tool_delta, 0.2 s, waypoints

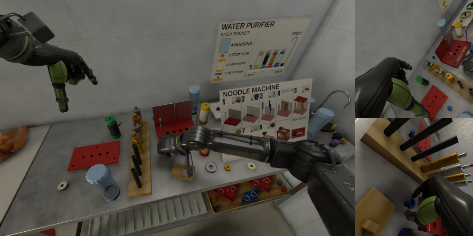R -36 560 367, 4 94 34, -99 -1 13, 18, tips 15 24 125, 15 71 125, 6 43 74, -10 40 66, -21 39 60. L -246 221 325, 1 100 0, -21 0 -98, 72, tips 15 12 123, 15 -105 124, 6 -44 75, -10 -40 67, -21 -39 60. Base. Head 2 44. Camera 1403, 0 69 72, 100 0 0

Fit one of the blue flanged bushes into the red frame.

R500500500500500500488t500506500i500489500m500500499r500500500l501500499 L500500500500500500499t500500500i500500501m500501499r500500500l500500500 B500500500 E501500
